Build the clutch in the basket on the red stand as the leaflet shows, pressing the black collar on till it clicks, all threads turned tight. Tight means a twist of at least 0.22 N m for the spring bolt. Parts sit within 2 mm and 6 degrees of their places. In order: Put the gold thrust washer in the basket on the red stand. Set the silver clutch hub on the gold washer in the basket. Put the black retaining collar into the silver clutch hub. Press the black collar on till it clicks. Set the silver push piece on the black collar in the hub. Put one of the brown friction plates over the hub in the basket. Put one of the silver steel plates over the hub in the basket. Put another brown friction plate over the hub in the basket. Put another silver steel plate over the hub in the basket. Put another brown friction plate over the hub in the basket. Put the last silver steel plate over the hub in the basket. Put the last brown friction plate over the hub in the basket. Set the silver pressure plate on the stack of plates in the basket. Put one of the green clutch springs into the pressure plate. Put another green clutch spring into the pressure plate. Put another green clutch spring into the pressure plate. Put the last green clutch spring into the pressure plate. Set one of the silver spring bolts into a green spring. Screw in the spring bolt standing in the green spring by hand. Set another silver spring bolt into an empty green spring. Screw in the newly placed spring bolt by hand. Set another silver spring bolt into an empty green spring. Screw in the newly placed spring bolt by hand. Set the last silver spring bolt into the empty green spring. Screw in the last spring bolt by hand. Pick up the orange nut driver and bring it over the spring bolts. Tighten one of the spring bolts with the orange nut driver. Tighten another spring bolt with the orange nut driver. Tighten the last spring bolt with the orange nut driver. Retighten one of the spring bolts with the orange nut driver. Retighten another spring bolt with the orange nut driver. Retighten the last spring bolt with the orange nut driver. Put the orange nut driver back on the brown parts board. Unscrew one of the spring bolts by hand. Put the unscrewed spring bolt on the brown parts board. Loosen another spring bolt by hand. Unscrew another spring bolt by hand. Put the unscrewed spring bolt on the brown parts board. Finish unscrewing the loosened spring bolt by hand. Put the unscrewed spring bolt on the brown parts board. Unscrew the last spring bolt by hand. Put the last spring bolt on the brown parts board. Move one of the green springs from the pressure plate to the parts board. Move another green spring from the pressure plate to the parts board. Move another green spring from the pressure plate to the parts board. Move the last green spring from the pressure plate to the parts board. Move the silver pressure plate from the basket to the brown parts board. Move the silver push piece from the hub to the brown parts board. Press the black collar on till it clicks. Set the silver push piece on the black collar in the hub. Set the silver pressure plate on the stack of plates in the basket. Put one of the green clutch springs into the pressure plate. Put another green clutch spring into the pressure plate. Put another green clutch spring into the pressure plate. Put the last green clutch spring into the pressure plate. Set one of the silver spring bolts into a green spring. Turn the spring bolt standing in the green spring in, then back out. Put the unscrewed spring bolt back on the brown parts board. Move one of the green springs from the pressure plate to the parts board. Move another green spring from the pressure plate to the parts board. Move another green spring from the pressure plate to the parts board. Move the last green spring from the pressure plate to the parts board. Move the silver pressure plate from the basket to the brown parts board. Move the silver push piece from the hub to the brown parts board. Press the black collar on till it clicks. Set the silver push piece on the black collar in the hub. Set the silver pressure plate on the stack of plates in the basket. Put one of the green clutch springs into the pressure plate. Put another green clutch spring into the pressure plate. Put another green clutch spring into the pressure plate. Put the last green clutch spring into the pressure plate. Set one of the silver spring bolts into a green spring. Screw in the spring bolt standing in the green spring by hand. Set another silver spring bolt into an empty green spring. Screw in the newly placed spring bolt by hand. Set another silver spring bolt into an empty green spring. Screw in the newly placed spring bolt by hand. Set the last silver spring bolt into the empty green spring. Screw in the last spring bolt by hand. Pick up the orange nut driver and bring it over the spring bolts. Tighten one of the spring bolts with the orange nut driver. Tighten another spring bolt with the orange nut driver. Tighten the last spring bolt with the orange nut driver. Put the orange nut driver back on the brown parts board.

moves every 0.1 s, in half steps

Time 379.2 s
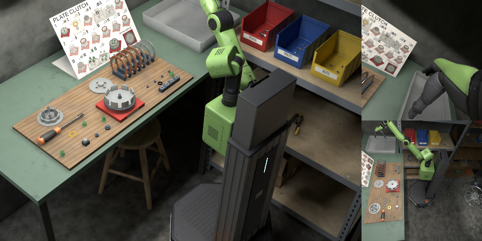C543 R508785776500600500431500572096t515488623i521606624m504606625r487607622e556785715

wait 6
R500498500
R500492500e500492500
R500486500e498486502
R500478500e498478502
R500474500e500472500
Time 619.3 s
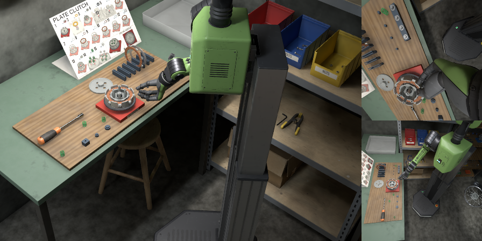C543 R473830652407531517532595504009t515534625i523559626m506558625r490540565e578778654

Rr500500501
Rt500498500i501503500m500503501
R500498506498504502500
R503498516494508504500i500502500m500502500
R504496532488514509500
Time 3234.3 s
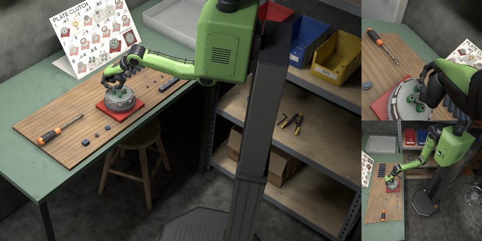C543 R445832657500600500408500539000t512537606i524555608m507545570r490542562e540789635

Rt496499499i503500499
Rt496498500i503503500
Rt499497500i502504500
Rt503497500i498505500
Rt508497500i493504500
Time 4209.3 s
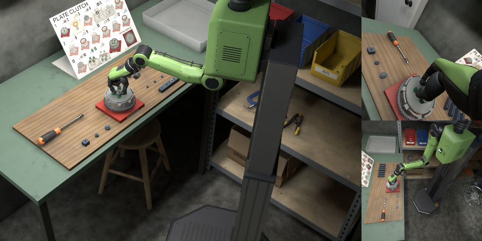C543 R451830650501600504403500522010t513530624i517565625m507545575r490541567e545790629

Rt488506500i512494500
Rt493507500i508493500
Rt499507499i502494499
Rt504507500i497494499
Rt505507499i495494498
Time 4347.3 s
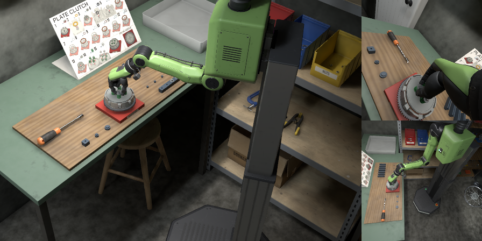C543 R451831651501600504403500522007t515531626i515563626m507544576r490541567e545790629

Rt498497499i502504499r500500501
Rt492499500i507501500
Rt487503500i511497500
Rt487506500i512493500
Rt493507500i507493500
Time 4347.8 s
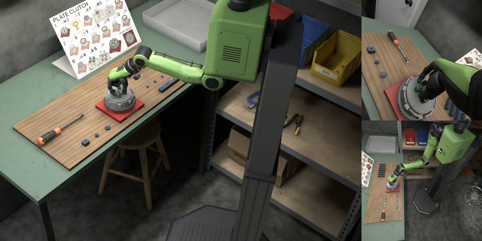C543 R451831651501600504403500522007t503531625i526563626m507544576r490541568e545790629

Rt500508500i501493500
Rt504508499i496493499
Rt505507499i495494498
Rt505503500i497497499
Rt505502500i497497499
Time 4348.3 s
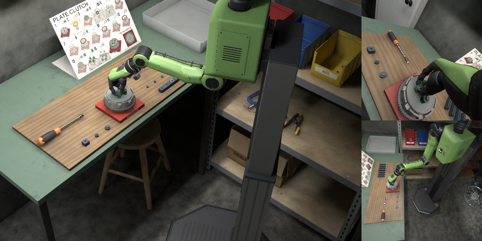C543 R451831651501600504403500522000t504538625i526557626m507545576r490541568e545790629

Rt506502500i497498499
Rt507502499i496498499
Rt508502499i495498499
Rt509503499i494497499
Rt509504499i495497499
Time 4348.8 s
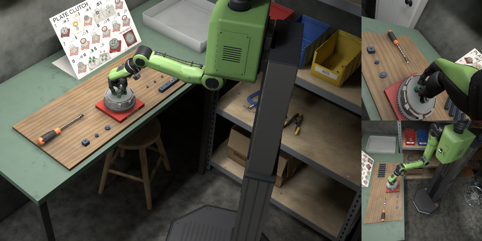C543 R451831651501600504403500522003t509534625i520560626m507545576r490541568e545790629

Rt508505499i496496499
hold
Rt503498499i498502499
Rt502495499i499504499
Rt500496500i500504500
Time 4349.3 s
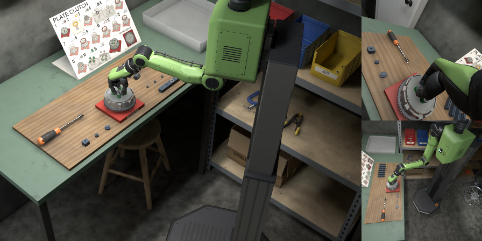C543 R451831651501600504403500522008t515531625i515563626m507545576r490541568e545790629

Rt495498500i505502500
Rt489502500i510499500
Rt487506500i513495500
Rt490507500i509494500
Rt497507500i503493500
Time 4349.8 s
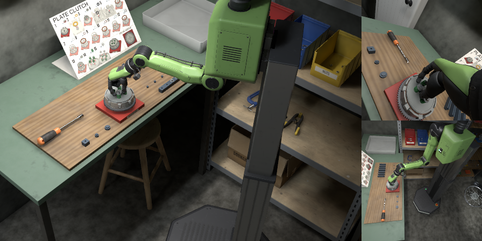C543 R451831651501600504403500522005t502533625i528561626m507545576r490541568e545790629

Rt503508500i498493499
Rt505508499i496493498
Rt505504500i496496499
Rt505503500
Rt506502499i497498499
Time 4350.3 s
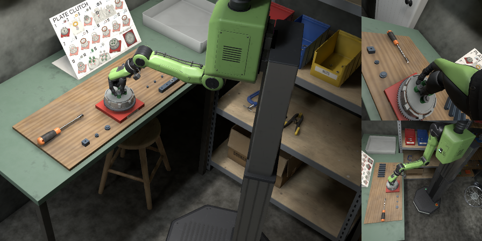C543 R451831651501600504403500522000t504537625i526557626m507545576r490541568e545790629

Rt506502499i496498498
Rt508502499i495498499
Rt508502499i494498499
Rt509503499i495497499
Rt508504499i495496499
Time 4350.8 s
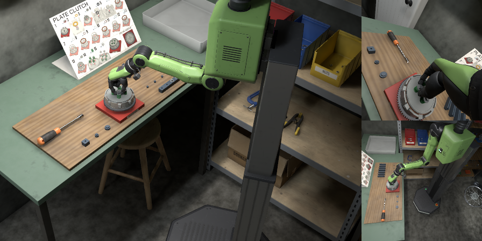C543 R451831651501600504403500522004t510533625i518561626m507545576r490541568e545790629

Rt507505499
Rt504499500i498501500
Rt503496500i500504500
Rt502496500
Rt497497500i503503500
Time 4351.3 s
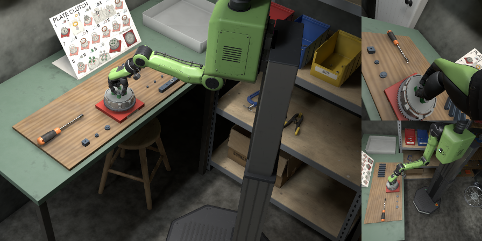C543 R451831651501600504403500522010t516530625i515565626m507545576r490541568e545790629

Rt491500500i508500500
Rt486504500i512496500
Rt487507499i511494499
Rt494508499i505493499
Rt501508500i499493499
